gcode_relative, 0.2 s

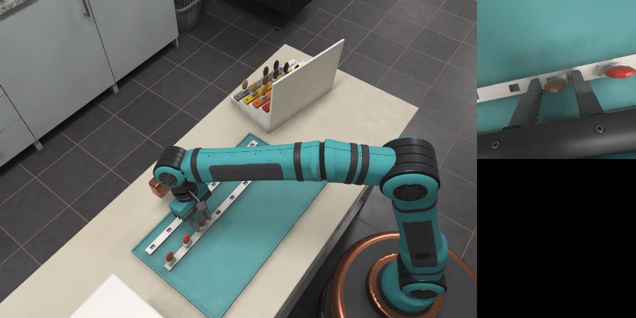R 595 462 56, -34 -5 -94, -13 99 0, 38. Base. Camera 150 753 1096, 42 -41 -81, -70 -72 0

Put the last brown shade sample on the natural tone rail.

G91 G1 X-0.4 Y-0.1 Z-10.1
